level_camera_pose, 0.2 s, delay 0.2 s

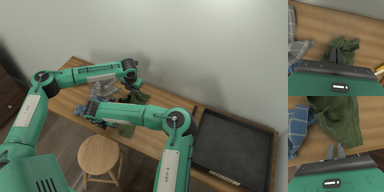R -156 894 478, 24 95 18, 89 -15 -42, 13. L -58 878 684, 6 99 9, 90 -1 -44, 2. Base. Camera 927, 0 80 60, 100 0 0
R461723370524595518589485458013 L485719421506599509590499456002 B500500500

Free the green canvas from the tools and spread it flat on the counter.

R461722368522596517589487457031 L486720421506599509590499456000
